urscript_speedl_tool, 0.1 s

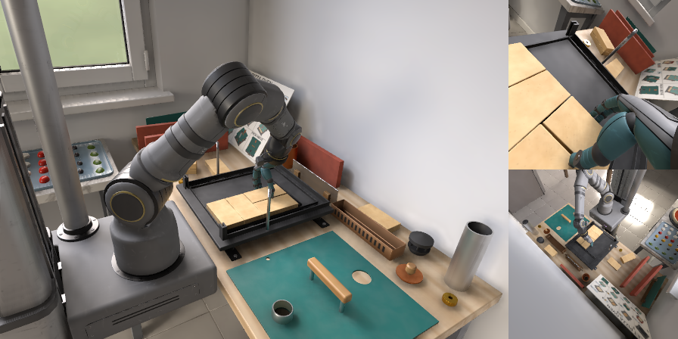R 49 536 854, 11 97 -20, -49 23 84, 60, tips 12 3 104, 18 75 105, 4 75 105. Base. Camera 601, 2 48 88, 100 -4 0

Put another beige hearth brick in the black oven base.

speedl(in_tool([-0.058, -0.057, -0.057, -0.04, 0.08, 0.34]), a=5)
rq_move(63)
set_thumb([0.000, 0.000, 0.000])
set_index([0.000, 0.000, 0.000])
set_middle([0.000, 0.000, 0.000])
set_base([0.000, 0.000, 0.00])
